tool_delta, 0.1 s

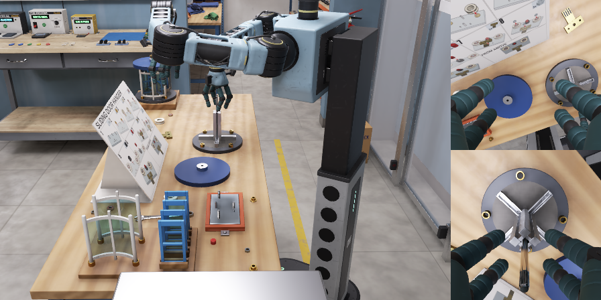R -35 592 1621, -1 100 -2, 68 -1 -74, 40, tips 18 -29 131, 19 27 131, -19 27 131, -19 -28 131. L -208 449 1504, -1 100 1, 42 0 91, 64, tips 19 39 131, 19 -41 131, -19 -41 131, -19 41 131. Base. Camera 755, 0 44 90, 100 1 0

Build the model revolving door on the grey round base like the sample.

R523502442500500507501t500501500i500502500m500502500r500499500 L461442515500499493480t500488500i500511500m500511500r500489500 B500500500
